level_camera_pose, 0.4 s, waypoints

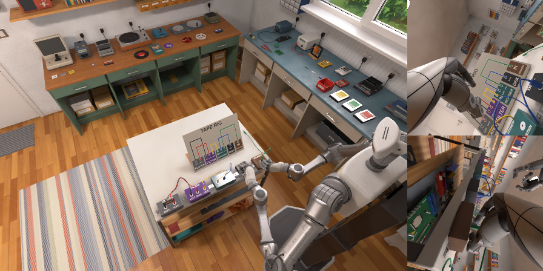R 398 1361 812, -45 35 82, -89 -15 -43, 14, tips 16 29 123, 17 73 124, 7 47 80, -11 44 71. L 204 1222 674, -53 62 58, -11 62 -77, 14, tips 16 -29 122, 17 -73 124, 7 -47 80, -11 -44 71. Base. Camera 1408, -1 79 61, 100 2 0
R600840453455535582411485457014t500500500i500500500m500500500r500500500 L551806418447562558489562423014t500500500i500500500m500500500r500500500 B500500500

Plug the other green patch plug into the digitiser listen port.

R600821449456550574411467469013t500501499i501500500m500500499r500500499 L549793436475583550501552415015m500500499
